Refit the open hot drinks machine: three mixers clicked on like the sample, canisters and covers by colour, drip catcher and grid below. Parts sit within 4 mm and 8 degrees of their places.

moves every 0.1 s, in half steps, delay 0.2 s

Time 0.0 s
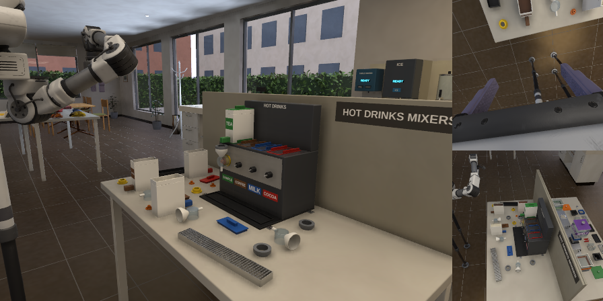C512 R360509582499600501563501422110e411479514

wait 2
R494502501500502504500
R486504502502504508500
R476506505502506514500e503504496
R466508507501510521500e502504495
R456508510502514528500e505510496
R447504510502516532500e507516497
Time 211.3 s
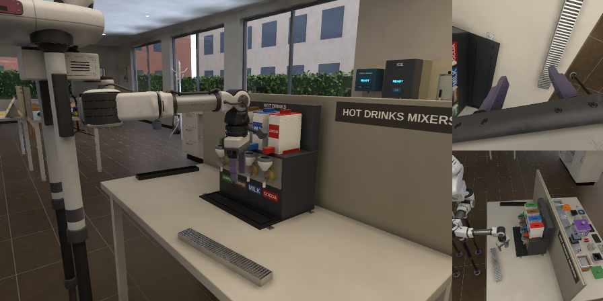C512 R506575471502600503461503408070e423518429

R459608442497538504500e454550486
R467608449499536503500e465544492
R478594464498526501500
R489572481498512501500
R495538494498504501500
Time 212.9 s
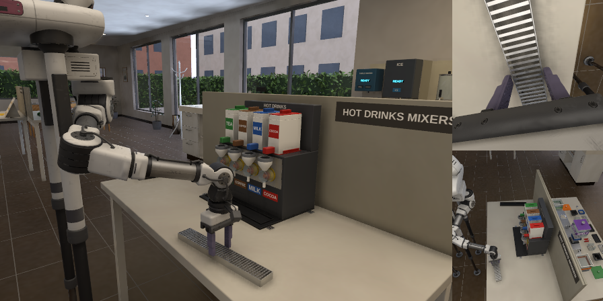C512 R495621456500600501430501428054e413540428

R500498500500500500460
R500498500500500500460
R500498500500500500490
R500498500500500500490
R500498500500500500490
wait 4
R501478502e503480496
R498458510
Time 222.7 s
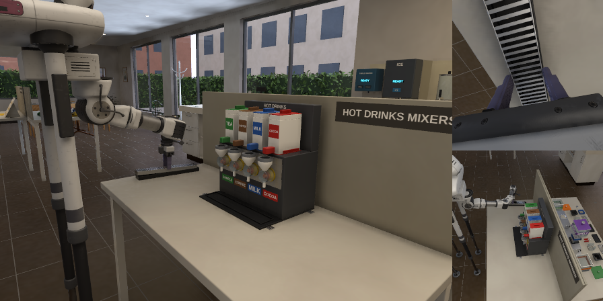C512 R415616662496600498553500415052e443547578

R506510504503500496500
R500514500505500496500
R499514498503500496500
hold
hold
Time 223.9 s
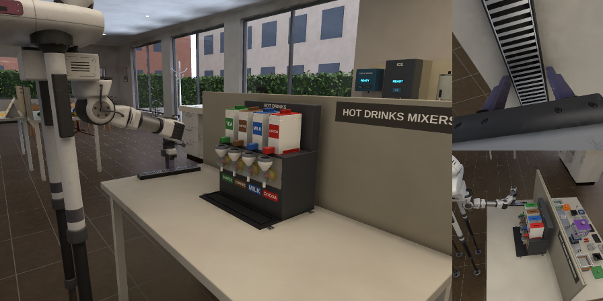C512 R419620664499600499553500415064e442549578

R498476501
R498452501497500499500e504472509
R495446509485500492500e471456538
R490456516473500486516e432454566
R491482513475500485500
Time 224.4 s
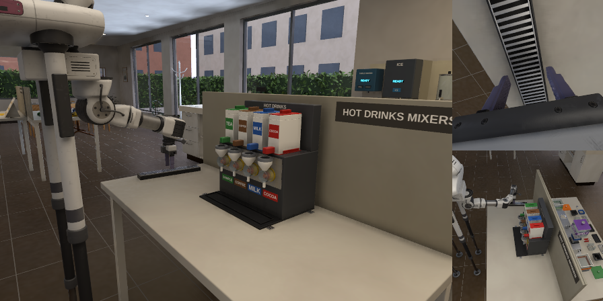C512 R419614664500600497553498415064e442546579

R499506503483500488500
R504512498492500493500
hold
hold
hold
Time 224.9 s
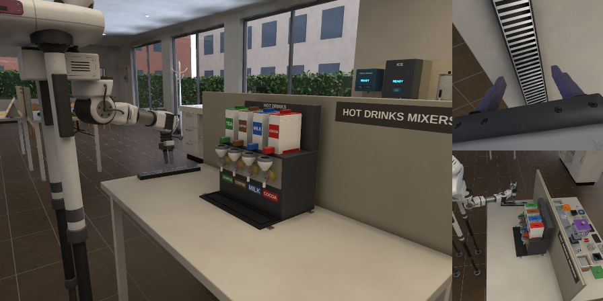C512 R418612666510598481552479417080e429540590

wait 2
R504532494
R508560489498500501496
R508558489
R504534494
R501514497502500499496
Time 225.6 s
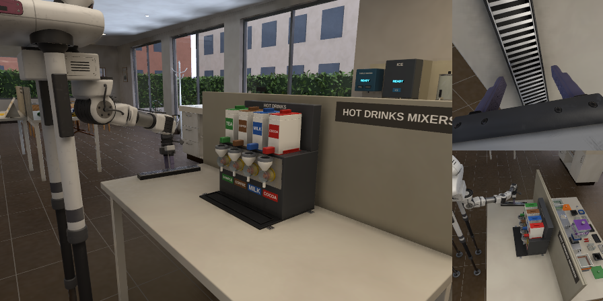C512 R419621665510598480552478418076e427545589

hold
R500502500500500500496
hold
R500500500500500500496
hold
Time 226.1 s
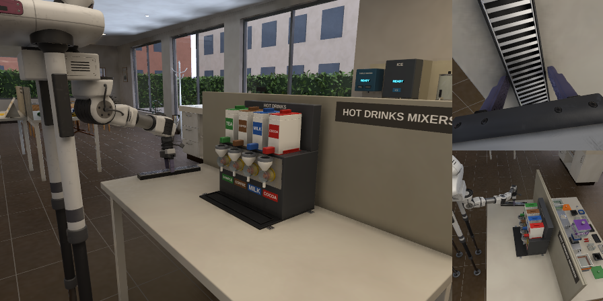C512 R419623664510598481552479417068e428546589

R500498500500500500496
hold
R500500500500500500496
hold
hold
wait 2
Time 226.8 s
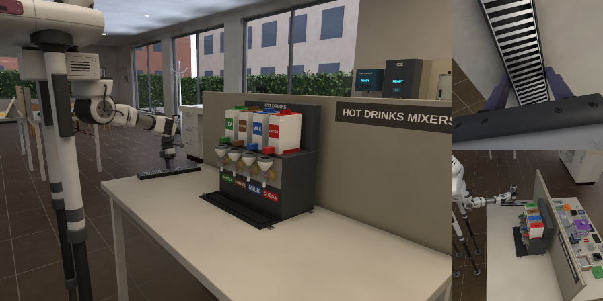C512 R419623664510598481552479417061e428546589

R499476498
R503450492e530474493
R516436473500498500500
R527436450500496500500
R536446432500488500500
R540456426499478498500e582484435
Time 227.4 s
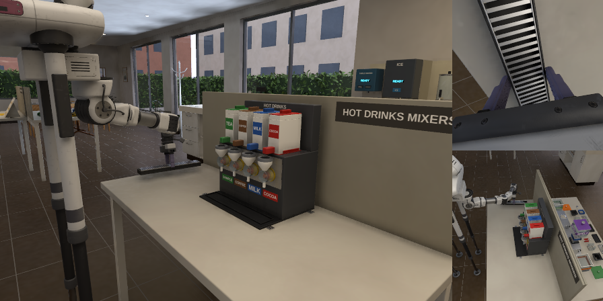C512 R421613660511598482553479418061e434542586

R542468425501470497500e576484431
R543474427501466497500e569482430
R542478425501466497500
R544480424500466496500
R543482422498466496500
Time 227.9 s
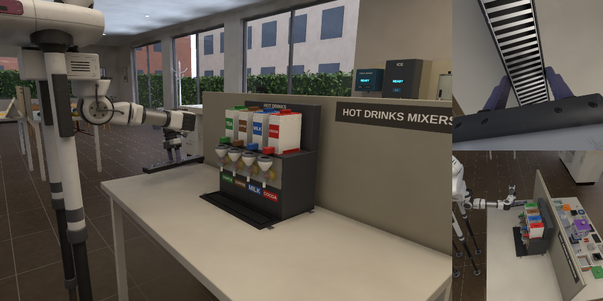C512 R432603641516598487571479433061e456538568

R543484422498468496500e546484420
R543486422501470497500e544478415
R545488421501470497500e539478410
R545490421500472496500e534478409
R545492421498474496500e527482408
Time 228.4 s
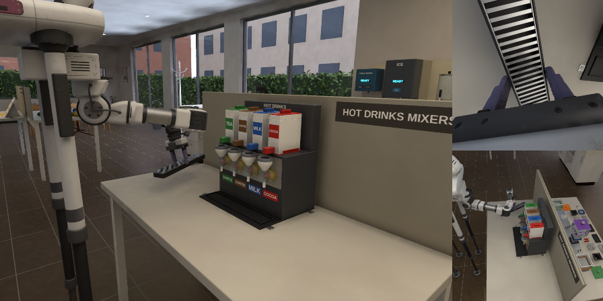C512 R443599620523597494587477457061e470534546

R545494421498474496500e522480406
R544496420498474496500e516476404
R544498420500474496500
R546496420500476496500
R544498420498478496500
